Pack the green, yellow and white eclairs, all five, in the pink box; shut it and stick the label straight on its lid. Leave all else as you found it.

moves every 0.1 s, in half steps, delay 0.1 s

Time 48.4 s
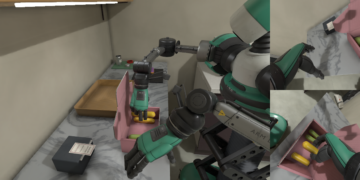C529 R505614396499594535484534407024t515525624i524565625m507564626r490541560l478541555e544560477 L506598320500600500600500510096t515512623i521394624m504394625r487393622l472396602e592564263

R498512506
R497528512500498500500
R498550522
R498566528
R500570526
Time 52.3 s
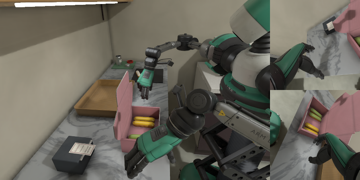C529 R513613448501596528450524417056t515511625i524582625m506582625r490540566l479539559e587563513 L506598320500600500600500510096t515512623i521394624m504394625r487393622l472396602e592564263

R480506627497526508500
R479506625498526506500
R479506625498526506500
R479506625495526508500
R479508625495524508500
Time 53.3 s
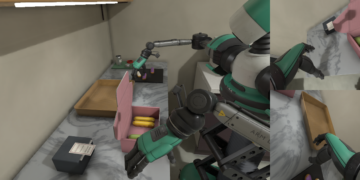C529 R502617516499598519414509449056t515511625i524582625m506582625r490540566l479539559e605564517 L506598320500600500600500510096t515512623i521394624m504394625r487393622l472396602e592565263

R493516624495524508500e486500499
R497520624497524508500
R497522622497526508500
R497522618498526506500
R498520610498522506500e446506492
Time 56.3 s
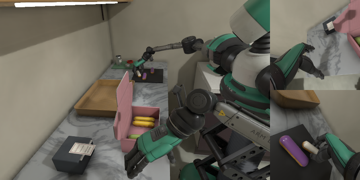C529 R501635565495599513401497485025t515526625i524566626m506565625r490540564l478539558e590568514 L506598320500600500600500510096t515512623i521394624m504394625r487393622l472396602e592564263

R498464496l501501498
R498446468500494500500
R499440436500486500500r499501498
R501450408500480500500
R500468388498476500500
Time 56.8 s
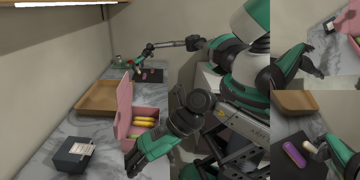C529 R501623556494599513402497478024t516526625i524565625m506564625r490541561l479540555e600565516 L506598320500600500600500510096t515512623i521394624m504394625r487393622l472396602e592564263

R499478380498476500500
R501480380498476500500
R505482380496474500500
R509482378496474500500
R513486379498474500500e520504501
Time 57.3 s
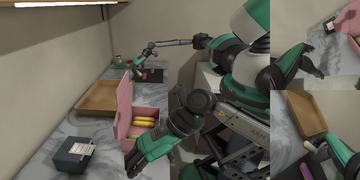C529 R502617524491599511410497456023t516526625i524565625m506564625r490541560l479540555e609563517 L506598320500600500600500510096t515512623i521394624m504394625r487393622l472396602e592564263

R515490379498474500500e514504501
R519494379496474500500e508504503
R521492379496474500500e504500500
R523494381498474500500e496500500
R521494381498474500500e488500499
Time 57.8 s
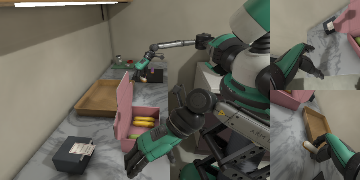C529 R507615491488599508423496436023t516526625i524565625m506564625r490541560l479540555e611564517 L506598320500600500600500510096t515512623i521394624m504394625r487393622l472396602e592564263

R521494379498474500500
R521494379498474500500t499506499i500498500m500496499l500500499
R521494381498474500500
R521494381498474500500
R517494381498474500500
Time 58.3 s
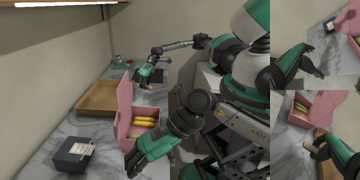C529 R512613458486599505441496419023t515526625i524565626m506564626r490541560l479540554e603564517 L506598320500600500600500510096t515512623i521394624m504394625r487393622l472396602e592564263

R509496380498474500500
R499498380498474500500e409496479
R489500381498474500500
R479500382498474502500
R475504382498476502500
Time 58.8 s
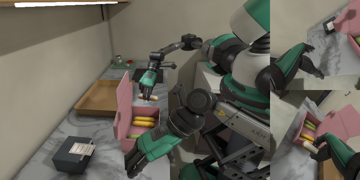C529 R512613425486599501463496407023t515526625i524565626m506564626r490541560l479540554e577563510 L506598320500600500600500510096t515512623i521394624m504394625r487393622l472396602e592564263

R472502388498476500500
R474502398498478500500e413498433
R480502422500482502500
R488500449500488502500
R494500475
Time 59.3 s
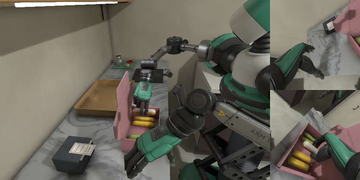C529 R506614398486599498482496402023t515526625i524565626m506564626r490541560l479540554e557563495 L506598320500600500600500510096t515512623i521394624m504394625r487393622l472396602e592564263

hold
hold
hold
hold
hold
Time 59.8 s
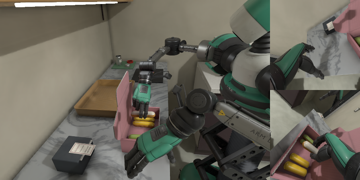C529 R505614397486599498483495402023t515526625i524565626m506564626r490541560l479540554e556564494 L506598320500600500600500510096t515512623i521394624m504394625r487393622l472396602e592564263

R498512502
R496530502
R496552500
R496570500
R496574498
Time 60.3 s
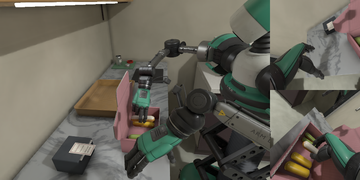C529 R504624397486599498483495402023t515526625i524565626m506564626r490541560l479540554e556568493 L506598320500600500600500510096t515512623i521394624m504394625r487393622l472396602e592564263

R498566496e495520492
R502548498e496512494
R502532500e498510498
R502516500t501505499
hold
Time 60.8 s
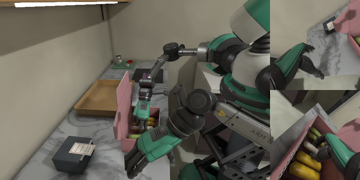C529 R504637396486599498483495402023t515526625i524565626m506564626r490541560l479540554e554572491 L506598320500600500600500510096t515512623i521394624m504394625r487393622l472396602e592565263

hold
hold
R500498500t500504499i500499500m500497499
Rt500501500m500499500
R500496500t500499500i500501500m500501500
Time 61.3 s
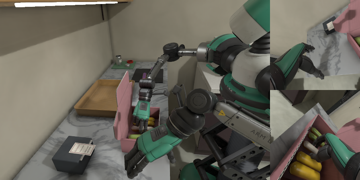C529 R504636396486599497483495402024t516526625i524565626m506564626r490541560l479540554e554572492 L506598320500600500600500510096t515512623i521394624m504394625r487393622l472396602e592565263

R500492500t500499500i500501500m500502500
R500476500t500498500i500502500m500502500
R500456498t500498500i500503500m500503500
R504426496498508500500t500496500i500506500m500506500r500500502l500500502
R510398497496520498500t500498500i500504500e509456513
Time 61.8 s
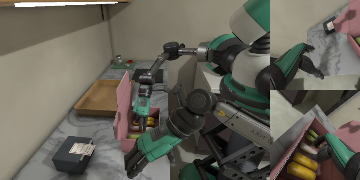C529 R504627396486599497480494402031t515523625i524569626m506568626r490541560l478540555e555569493 L506598320500600500600500510096t515512623i521394624m504394625r487393622l472396602e592565263

R516382495496528496500e511448513
R519378493496534496500r500500502l500500502e511448511
R519380491494542494500r500500502e508450505
R519386493492548493500r500500502e508450503
R516404497490552493500r500500502l501500501
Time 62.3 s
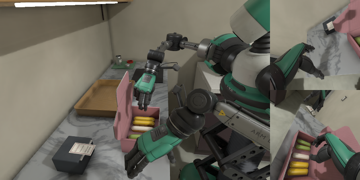C529 R509595394489599496448491415035t515522625i524571626m506572626r490541563l478540558e558555495 L506598320500600500600500510096t515512623i521394624m504394625r487393622l472396602e592564263

R514422499491554491500r500500502l501500501
R514436499493556491500
R512440499492556493500r500499501l500499501
R512444499490556493500r500499501
R510444499491556491500e494454475
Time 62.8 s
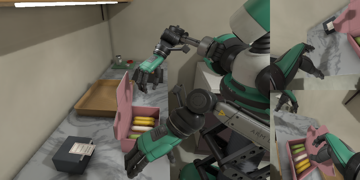C529 R513577394492599492412490454035t515522625i524571626m506572626r490540566l478539559e557545492 L506598320500600500600500510096t515512623i521394624m504394625r487393622l472396602e592564263

R510446501493554491500
R510448501494550494500
R510462501494538496500
R506474498496524498500
R502488500498512498500
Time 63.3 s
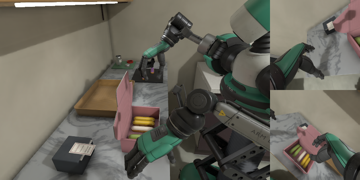C529 R516565394494599489401493493035t515522625i524571626m506572626r490540566l478539559e556535485 L506598320500600500600500510096t515512623i521394624m504394625r487393622l472396602e592564263

hold
hold
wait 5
Rt504503500i500504500
Rt527515498i501518500m500512502r500500505l501500501
Rt547535485i502545491m500535503r498509535l500499514
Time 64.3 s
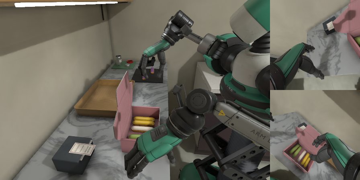C529 R516565394494599488400493494035t518523625i524573626m506572626r490540566l478539559e556535485 L506598320500600500600500510096t515512623i521394624m504394625r487393622l472396602e592564263

Rt548554469i502561478m499563490r494551554l492521540
Rt523562456i501549475m498562481r493595533l482564538
Rt496551461i500525483m498545475r492596498l481579514
Rt486532475i500509492m499521483r498560477l486560491
Rt490514488i501507493l497525486
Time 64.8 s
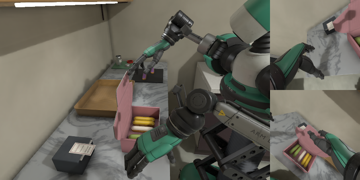C529 R516565394494599488400493494032t565595580i526638603m505647609r482634608l461605599e556535485 L506598320500600500600500510096t515512623i521394624m504394625r487393622l472396602e592564263

Rt494505498m500504496r501505494l500509493
R492504501r501502497l501505495
R474510502r500501498l500504496
R450520502t501499501r500500499l500503497
R424530502t499500500e487512489
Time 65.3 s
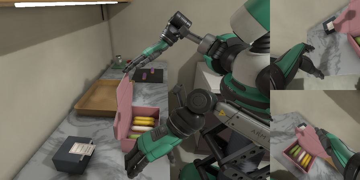C529 R512566394494599488400494494029t556604574i527644597m505653602r482645597l460621586e554537484 L507598320500600500600500510096t515512623i521394624m504394625r487393622l472396602e592564263

R408538503
R401538505
R419548504
R452562500t501500500
R490558497502500504500
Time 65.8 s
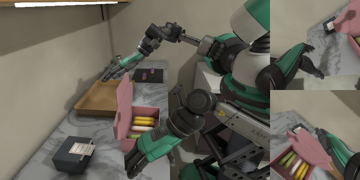C529 R489578395495599488400494494029t555604574i527644596m505653602r482644597l460623585e549544481 L506598320500600500600500510096t515512623i521394624m504394625r487393622l472396602e592564263

R529542492501500508500e504506506
R551530490501500512500
R555536492503500512500
R545544493503500512500
R530552496505500512500
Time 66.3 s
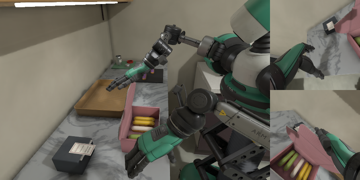C529 R497586393484598489402484494029t557604574i527644596m505653602r482644597l460623585e551545483 L507598320499600500600501510096t515512623i521394624m504394625r487393622l472396602e592564263

R514556499507500513500
R500548502507502515500
R496532502505502516500t498500502
R498522502505500516500
R498518502505500518500t499499501e494506494
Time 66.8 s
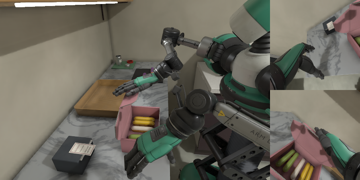C529 R499595393469595492405468493030t557603574i527644596m505653602r482644597l460623585e549549483 L506598320500600500600500510096t515512623i521394624m504394625r487393622l472396602e592564263

R496520502504500520500t498500501e494502494
R494520502504500520500t499500500
R492516501505500518500t499500500
R492516501505500518500
R492514501504500520500t498501500
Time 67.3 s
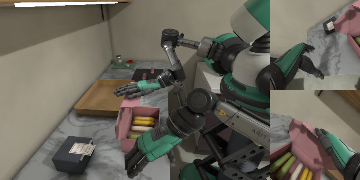C529 R497599393452587495413452492030t554604575i527644596m505653602r482644597l460623585e548551481 L507598320500600500600500510096t515512623i521394624m504394625r487393622l472396602e592564263

R492514501504500520500t501500500
R490514501504502520500
R490514501504502520500
R490514503505500518500t501500500e491508485
R490512503505500518500e491506483
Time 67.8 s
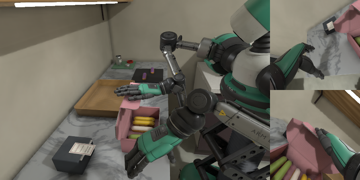C529 R494601393436577498424436490029t554604574i527644596m505653602r482644597l460623585e545554478 L507598320500600500600500510096t515512623i521394624m504394625r487393622l472396602e592564263

R488510503504500520500
R488510503504500520500t501499501
R488512503504500520500t502499501
R488512503505500518500
R490510503503502516500
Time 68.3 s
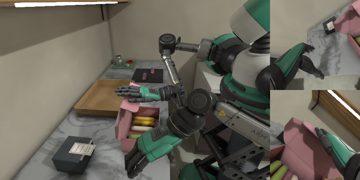C529 R491603394423564500437423488029t556604574i527644596m505653602r482644597l460623585e543558475 L507598320500600500600500510096t515512623i521394624m504394625r487393622l472396602e592564263

R492508503503502512500t499500501
Rt498500501
Rt497500501
Rt499499501
Rt502498502
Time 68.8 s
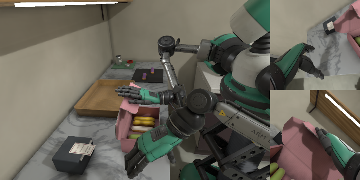C529 R490604394419558502442419487028t553605574i527644596m505653602r482644597l460623585e543559474 L507598320500600500600500510096t515512623i521394624m504394625r487393622l472396602e592564263

R502494500t502498502e500492500 L498498502504500500500
R508476499t501498502e502482500 L494492506508500499500
R518448495500498500500t501499501e507470509 L487488507514500499500
R531418494500494498500e516456521 L483484511520500499500
R529418508502482494500t503499500e540454557 L481480515524500498500
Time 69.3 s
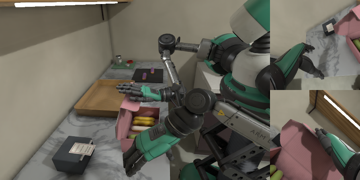C529 R493596394419558500442420486030t554603575i527644597m505653602r482644597l460623585e545553476 L505596321500600508600499510096t515512623i521394624m504394625r487393622l472396602e592565263

R514438531503464490500t502500500e578460608 L479476518530500496500
R503460546503450486500t501500499 L474472522534500497500
R500472552503444486500t500501499 L474472524536500499500
R498478554501444484500t499501499 L472474524536500499500
R496480552499444482500 L470474522536500497500
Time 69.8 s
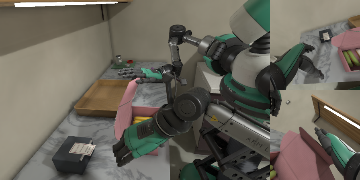C529 R496583402431567473445427461030t556604575i527644596m505653602r482644597l460623585e573550506 L498589328503593538599493508096t515512623i521394624m504394625r487393622l472396602e589565264

R494482552494448479500 L470476520536500497500
R488484551482456475500 L472478522538500497500
R484486549468468470500 L472480522538500497500
R483494543463486465500 L472486522536500497500
R481504535461498461500 L472490524536498499500
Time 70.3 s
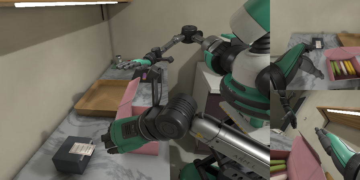C529 R495578414463570439447430451029t555604574i527644596m505653602r482644597l460623585e585551512 L490583335507574567599487504096t515512623i521394624m504394625r487393622l472396602e584568266

R482510527459506461500e502540506 L472492524536498499500e487510507
R482510525459510463500 L472496524536500497500
R484512527459510463500 L472498524538500497500
R484510523459510463500 L472504524538500497500
R482512523459512463500 L472508524536500497500
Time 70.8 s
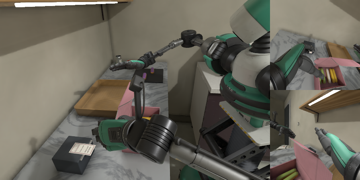C529 R491580420482551416422441481029t555604574i527644596m505653602r482644597l460623585e585559513 L483580343508546588599483499096t515512623i521394624m504394625r487393622l472396602e580573269

R482512523459512463500 L472512526536500497500
R482512523459510463500 L472512526538500497500
R484512523459510463500 L472512526538498497500
R484510521461510463500 L472512526536498497500
R484512521461510463500 L474512530534500497500
